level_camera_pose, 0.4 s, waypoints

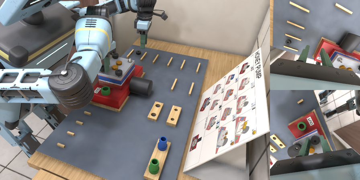R -125 482 758, 0 100 0, -82 -1 58, 35. L 47 472 946, 0 100 0, -23 0 -97, 39. Base. Camera 626, 1 62 78, 100 -1 0
R469621439500600500418499558035 L512618486500600500477500403039 B500500500

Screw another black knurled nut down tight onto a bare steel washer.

R469620439500600500409499541035
